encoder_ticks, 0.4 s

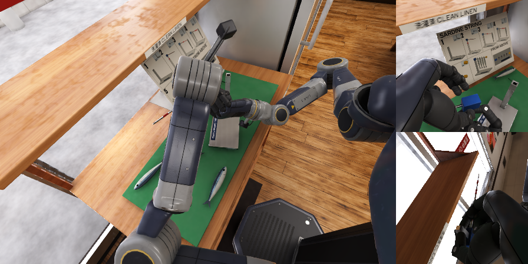R joints 67 71 -106 128 -69 -41 25, 493 -124 296, 87 -16 46, 11 99 13, 0, tips 18 34 106, 19 55 109, 7 45 63, -10 43 56, -22 42 51. L joints 10 97 -53 85 72 -82 70, 488 -115 336, -9 -55 -83, -97 23 -4, 31, tips 15 -24 124, 24 -70 125, 6 -70 125, -10 -40 66, -22 -39 60. Torso joints 467. Base. Camera 262 223 695, 36 -43 -83, -85 -51 -10
2811,2859,838,3503,1265,1578,2335,0,18,34,106,19,55,109,7,45,63,-10,43,56,-22,42,51,2158,3156,1449,3011,2864,1115,2850,31,15,-24,124,24,-70,125,6,-70,125,-10,-40,66,-22,-39,60,467,0,0,2048

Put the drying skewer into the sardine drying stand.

2812,2859,838,3503,1265,1578,2335,0,19,50,98,23,37,96,7,45,63,-10,43,56,-22,42,51,2150,3138,1434,3025,2844,1129,2861,31,15,-23,124,24,-70,125,6,-70,125,-10,-40,67,-21,-39,60,467,0,0,2048
